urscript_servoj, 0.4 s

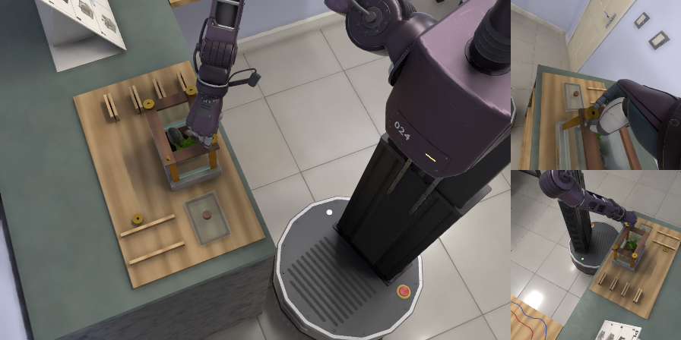R joints 47 97 -98 120 55 -9 11, 296 -336 1045, -1 0 -100, 85 52 0, 10, tips 12 23 104, 12 55 105, 6 37 53, -9 36 48, -19 35 43. Torso joints 901. Base. Camera 590 125 2066, -28 -31 -91, -77 64 2
servoj([0.8245, 1.6960, -1.7040, 2.1007, 0.9582, -0.1531, 0.1880])
rq_move(222)
set_thumb([0.012, 0.023, 0.104])
set_index([0.012, 0.055, 0.105])
set_middle([0.006, 0.037, 0.053])
set_ring([-0.009, 0.036, 0.048])
set_little([-0.019, 0.035, 0.043])
set_torso([0.901])
set_base([0.000, 0.000, 0.0000])

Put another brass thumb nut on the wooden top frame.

servoj([0.9290, 1.6976, -1.8095, 2.1140, 0.7365, -0.1706, 0.4331])
rq_move(255)
set_thumb([0.013, 0.031, 0.102])
set_index([0.014, 0.048, 0.103])
set_ring([-0.009, 0.036, 0.047])
set_little([-0.018, 0.035, 0.044])
set_base([0.000, 0.000, -0.0001])
